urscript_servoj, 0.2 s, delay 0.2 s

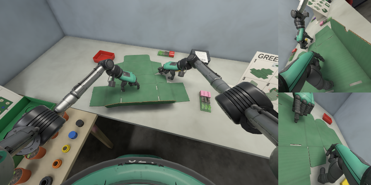R joints 57 16 -41 30 85 -52 -71, 643 -160 6, 8 10 -99, 55 82 12, 27, tips 16 18 107, 16 76 108, 6 43 75, -10 40 66, -22 39 60. L joints 40 19 -40 70 67 -68 -58, 522 64 16, 1 -1 -100, -21 98 -1, 50, tips 16 -2 124, 15 -91 126, 6 -44 74, -10 -40 66, -22 -39 59. Torso joints 304. Base. Head 1 51. Camera 101 2 569, 58 1 -81, 2 -100 0
servoj([0.9939, 0.2713, -0.7232, 0.5203, 1.4835, -0.9114, -1.2472]) # right
rq_move(184) # right
set_thumb([0.016, 0.018, 0.107]) # right
set_index([0.016, 0.076, 0.108]) # right
set_middle([0.006, 0.043, 0.075]) # right
set_ring([-0.010, 0.040, 0.066]) # right
set_little([-0.022, 0.039, 0.060]) # right
servoj([0.7035, 0.3392, -0.6899, 1.2135, 1.1616, -1.1878, -1.0081]) # left
rq_move(122) # left
set_thumb([0.016, -0.002, 0.124]) # left
set_index([0.015, -0.091, 0.126]) # left
set_middle([0.006, -0.044, 0.074]) # left
set_ring([-0.010, -0.040, 0.066]) # left
set_little([-0.022, -0.039, 0.059]) # left
set_torso([0.304])
set_base([0.000, 0.000, 0.0000])
set_head([0.0240, 0.8855])

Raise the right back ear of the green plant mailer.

servoj([1.0014, 0.2315, -0.7265, 0.4786, 1.4717, -0.8849, -1.2546]) # right
set_middle([0.006, 0.044, 0.074]) # right
set_little([-0.021, 0.039, 0.059]) # right
servoj([0.7016, 0.3281, -0.6960, 1.1727, 1.1612, -1.1772, -1.0354]) # left
rq_move(162) # left
set_thumb([0.014, -0.005, 0.124]) # left
set_index([0.016, -0.090, 0.126]) # left
set_middle([0.006, -0.044, 0.073]) # left
set_ring([-0.010, -0.040, 0.067]) # left
set_base([0.000, 0.000, -0.0001])
